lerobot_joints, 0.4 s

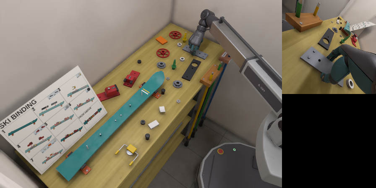R joints 50 91 314 32 -111 -118, 575 -497 15, 0 0 -100, 26 97 0, 49, tips 16 13 122, 23 78 123, 7 77 123, -9 30 72, -16 31 62. Torso joints 550. Base. Camera 514 704 1019, 21 -58 -79, -94 -35 0
{"j1.pos": 49.9, "j2.pos": 91.1, "j3.pos": 313.9, "j4.pos": 32.1, "j5.pos": -110.9, "j6.pos": -118.4, "grip.pos": 53, "thumb_x.pos": 15.5, "thumb_y.pos": 13.1, "thumb_z.pos": 122.3, "index_x.pos": 23.5, "index_y.pos": 77.7, "index_z.pos": 123.3, "middle_x.pos": 6.7, "middle_y.pos": 77.5, "middle_z.pos": 122.9, "ring_x.pos": -8.5, "ring_y.pos": 29.9, "ring_z.pos": 72.2, "little_x.pos": -16.4, "little_y.pos": 30.6, "little_z.pos": 62.3, "t1.pos": 550.0, "forward.pos": 0.0, "left.pos": 0.0, "turn_left.pos": 0.0}

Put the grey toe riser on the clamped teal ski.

{"j1.pos": 49.6, "j2.pos": 92.6, "j3.pos": 306.7, "j4.pos": 32.9, "j5.pos": -110.6, "j6.pos": -115.7, "grip.pos": 37, "thumb_x.pos": 15.6, "thumb_y.pos": 25.4, "thumb_z.pos": 120.2, "index_x.pos": 22.9, "index_y.pos": 70.5, "index_z.pos": 123.1, "middle_x.pos": 6.5, "middle_y.pos": 68.5, "middle_z.pos": 120.8, "ring_x.pos": -8.4, "ring_y.pos": 28.2, "ring_z.pos": 66.2, "little_x.pos": -16.1, "little_y.pos": 31.0, "little_z.pos": 57.8, "t1.pos": 550.0, "forward.pos": 0.0, "left.pos": 0.0, "turn_left.pos": 0.0}
